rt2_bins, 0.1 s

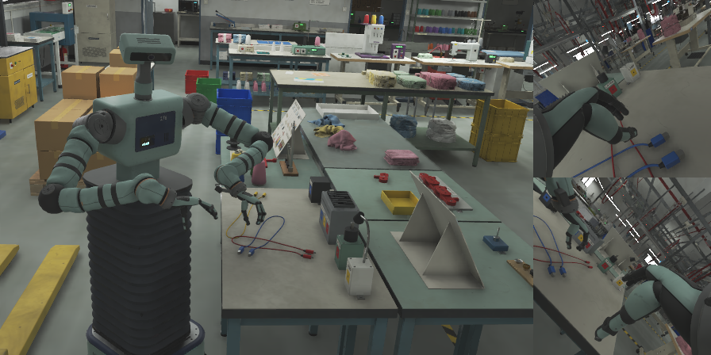R 502 -172 198, 29 30 -91, 58 70 42, 81, tips 13 -10 103, 18 89 104, 3 90 105. L 503 89 112, 33 -22 -92, -90 -37 -24, 24, tips 13 -21 105, 18 -58 106, 4 -58 105. Base. Camera 1587 -1246 914, -57 74 -34, 78 63 5

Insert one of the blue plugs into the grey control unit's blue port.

0 128 128 128 128 128 128 0 128 128 128 128 128 128 128 128 128 128 128 128 128 128 128 178 128 128 128 128 128 128 128 128 128 128 128 127
